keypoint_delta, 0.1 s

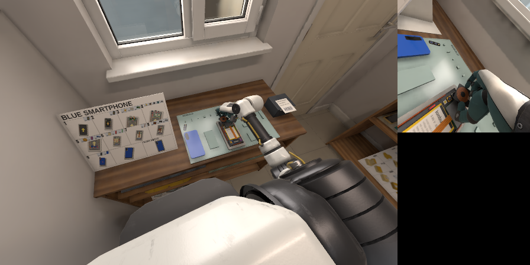R 145 657 501, -1 100 3, -73 -3 69, 23, tips 16 21 107, 16 73 108, 7 44 69, -10 41 62, -22 40 56. Base. Camera 708, 0 85 53, 100 0 0

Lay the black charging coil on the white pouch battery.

R508500487498500506496500488t500502500i500499499m500500501r500500501l500500500 B500500500
